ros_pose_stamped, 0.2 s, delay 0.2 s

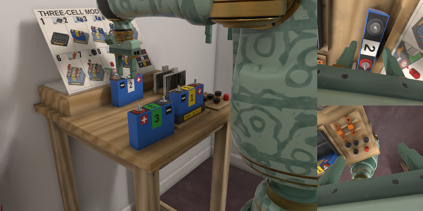R 370 -245 218, 1 0 -100, -17 -98 0, 110. L 588 19 106, 0 0 -100, 100 7 0, 54. Base. Camera -107 615 336, 63 -69 -36, -74 -67 -2
right_pose: {position: {x: 0.3698, y: -0.2446, z: 0.2183}, orientation: {x: 0.996, y: -0.087, z: 0.004, w: 0.001}}
right_gripper: {position: 0.1100}
left_pose: {position: {x: 0.5885, y: 0.0191, z: 0.1059}, orientation: {x: 0.683, y: 0.730, z: -0.002, w: 0.001}}
left_gripper: {position: 0.0538}
base: {forward: 0.0000, left: 0.0000, turn_left: 0.000}

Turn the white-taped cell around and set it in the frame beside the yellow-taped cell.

right_pose: {position: {x: 0.3695, y: -0.2447, z: 0.2185}, orientation: {x: 0.996, y: -0.087, z: 0.004, w: 0.001}}
left_pose: {position: {x: 0.5886, y: 0.0187, z: 0.0886}, orientation: {x: 0.683, y: 0.730, z: -0.002, w: 0.001}}
left_gripper: {position: 0.0138}
